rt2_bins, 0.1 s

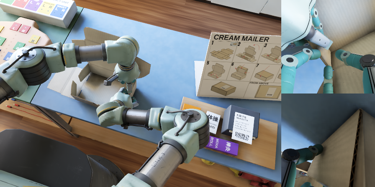R 505 -123 34, 62 -3 -78, 6 100 1, 13, tips 0 -19 147, 8 6 148, -13 7 146. L 541 -116 102, 0 0 -100, 6 100 0, 32, tips 0 24 147, 21 -12 147, -20 -12 147. Base. Camera 166 -278 921, 39 11 -92, 29 -96 1

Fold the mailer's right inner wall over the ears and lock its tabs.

0 128 128 128 128 128 128 251 128 134 125 123 125 123 135 124 124 128 128 128 128 129 128 197 128 128 128 128 128 128 127 127 128 128 128 128
